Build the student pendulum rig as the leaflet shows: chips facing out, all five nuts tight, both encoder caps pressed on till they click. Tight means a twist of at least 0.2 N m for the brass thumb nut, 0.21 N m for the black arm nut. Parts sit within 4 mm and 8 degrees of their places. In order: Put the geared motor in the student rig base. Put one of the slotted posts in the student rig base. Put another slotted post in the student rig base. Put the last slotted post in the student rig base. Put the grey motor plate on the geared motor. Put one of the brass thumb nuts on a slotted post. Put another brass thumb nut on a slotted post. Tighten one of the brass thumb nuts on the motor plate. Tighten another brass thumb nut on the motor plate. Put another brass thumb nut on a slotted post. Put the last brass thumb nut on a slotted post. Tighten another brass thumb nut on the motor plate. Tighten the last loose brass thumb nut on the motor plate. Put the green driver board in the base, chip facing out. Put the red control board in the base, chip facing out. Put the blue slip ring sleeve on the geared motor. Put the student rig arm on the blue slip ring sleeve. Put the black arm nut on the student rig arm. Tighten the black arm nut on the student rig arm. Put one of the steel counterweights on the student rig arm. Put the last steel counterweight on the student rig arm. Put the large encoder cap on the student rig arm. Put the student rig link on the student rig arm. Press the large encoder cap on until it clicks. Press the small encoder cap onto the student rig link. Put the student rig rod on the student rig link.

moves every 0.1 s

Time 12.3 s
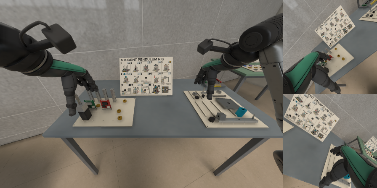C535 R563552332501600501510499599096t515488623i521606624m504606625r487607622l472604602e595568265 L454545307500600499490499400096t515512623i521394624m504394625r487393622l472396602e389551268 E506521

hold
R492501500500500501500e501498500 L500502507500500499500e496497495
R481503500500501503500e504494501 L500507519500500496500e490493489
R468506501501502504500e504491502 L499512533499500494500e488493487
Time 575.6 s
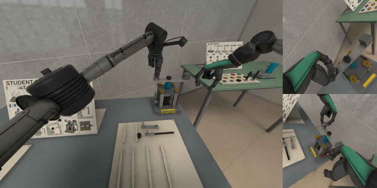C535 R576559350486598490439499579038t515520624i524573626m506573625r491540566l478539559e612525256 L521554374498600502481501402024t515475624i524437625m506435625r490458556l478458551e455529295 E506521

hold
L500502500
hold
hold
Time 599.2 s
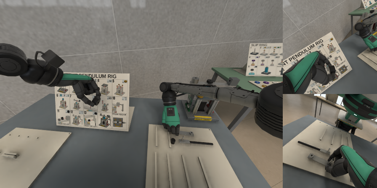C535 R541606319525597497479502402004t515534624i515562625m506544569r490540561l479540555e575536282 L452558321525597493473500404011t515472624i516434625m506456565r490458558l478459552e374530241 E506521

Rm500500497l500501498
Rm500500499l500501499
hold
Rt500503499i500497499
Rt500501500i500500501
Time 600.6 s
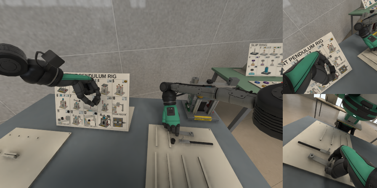C535 R541606319524597493479498402011t514529624i515566626m507544567r490541560l478541553e574537282 L452558321525597493473500404011t515472624i516434625m506456565r490458558l478459552e374530241 E506521

R501502500t501505500
Rt500505500i500494500l500499505 L500500500
R501502499499500500500t500501499i500498499
Rt500506498i501494498m500500499r500500499l500501500
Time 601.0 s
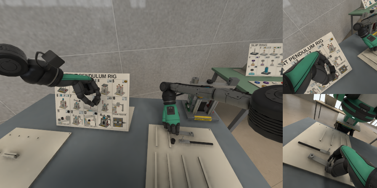C535 R541605319524597491479496402006t515532625i515562626m507544575r490540566l479539560e573538283 L452558321525597493473500404011t515472624i516434625m506456565r490458558l478459552e374530241 E506521

Rt501511497i502490497m500500497r500500497l500500497
Rt501513496i502489496l501500497
Rm500500497r500500497l501500497
Rt501507498i501494498m500500497r500500497l501501498
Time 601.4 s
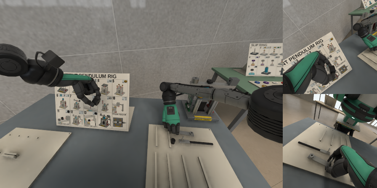C535 R541606319524597490479495402004t515533624i516560625m507544571r490540563l479539556e573538283 L452558321525597493473500404011t515472624i516434625m506456565r490458558l478459552e374530241 E506521

Rm500500497r500500497l500500498
Rm500500497r500501498l500501498
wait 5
R501500499
R501499499
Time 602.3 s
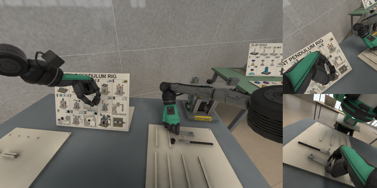C535 R541605319524597490479495402004t515533624i516560625m507544568r490541560l479541554e573538283 L452558321525597493473500404011t515472624i516434625m506456565r490458558l478459552e374530241 E506521

R501495499
R500491500
R500486500
R500481499t500507498i500494498m500500499r499501499e502488499
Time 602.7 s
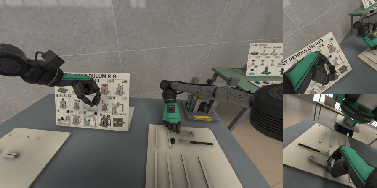C535 R542602319524597490479495402002t516534624i516559625m507544568r490541560l479541554e573536282 L452558321525597493473500404011t515472624i516434625m506456565r490458558l478459552e374530241 E506521

R500475499t501508498i501492498m500500498l500500499
R500470499t501509497i501491497m500500497r500501498l500501498
R500468499
R501468500t501510497i501491497m500501498r500501498l500501498e502484498
